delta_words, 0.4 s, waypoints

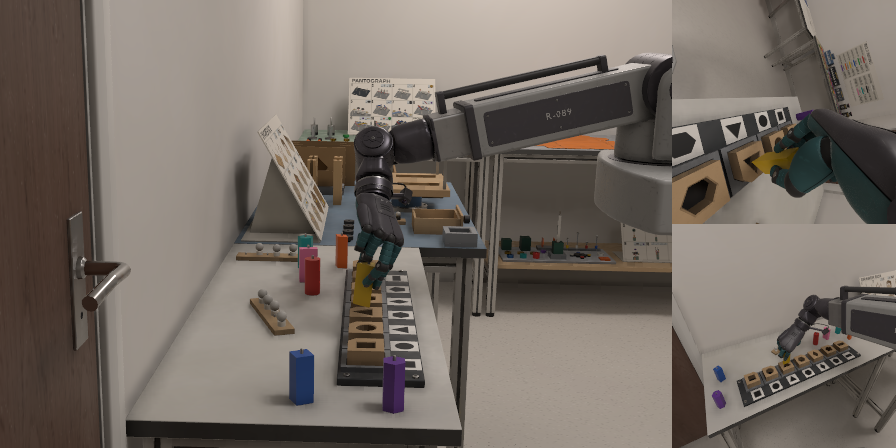R 60 403 1408, -35 92 -14, 44 3 -90, 15, tips 15 31 122, 24 62 123, 6 61 123, -8 28 64, -18 31 57. Base. Camera 504, 0 22 98, 100 -2 0

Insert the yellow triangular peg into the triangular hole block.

R left 1 down 6 tipaway 2 tipright 5 close 15t501508498i499496499m500497499r501501499l501500501
